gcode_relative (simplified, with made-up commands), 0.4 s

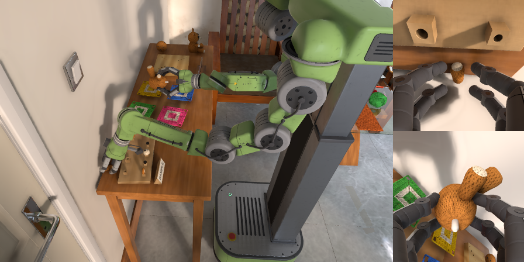R 503 -195 976, 94 -28 -22, 4 -53 85, 38, tips 20 -30 145, 18 24 145, -18 22 146, -18 -30 146. L 674 134 807, 47 6 -88, -11 99 1, 31, tips 19 23 146, 18 -24 147, -18 -24 147, -18 24 147. Base. Camera 319 784 1643, 2 -72 -70, -100 -5 2

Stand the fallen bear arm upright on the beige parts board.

T1 G91 G1 X0.0 Y0.0 Z0.0 A0.0 B0.0 C0.0 S23.4
T2 G91 G1 X5.9 Y0.2 Z1.7 A1.0 B-11.6 C1.8 S31.1
